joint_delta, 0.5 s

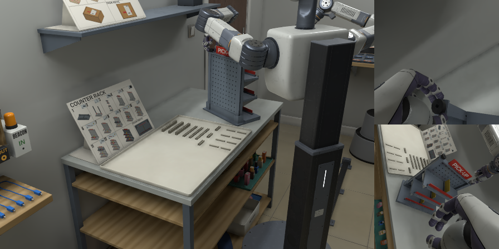R joints 113 83 -90 116 122 -75 -48, 426 -302 411, 20 -2 -98, 17 99 1, 13, tips 15 32 124, 23 61 125, 6 61 125, -10 40 66, -22 39 59. L joints 107 11 -104 64 73 -92 95, 694 97 366, -1 1 -100, -71 -70 0, 23, tips 15 -28 125, 24 -65 126, 7 -66 125, -10 -40 66, -21 -39 59. Torso joints 769. Base. Camera -1132 999 791, 85 -34 -40, -38 -92 -2

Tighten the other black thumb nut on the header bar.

R500499500499500500499501t500500500i500500500m500500500r500500499l500500500 L498502502501500505503480t504465485i498519493m499518492r500500495l501500497 B500500500
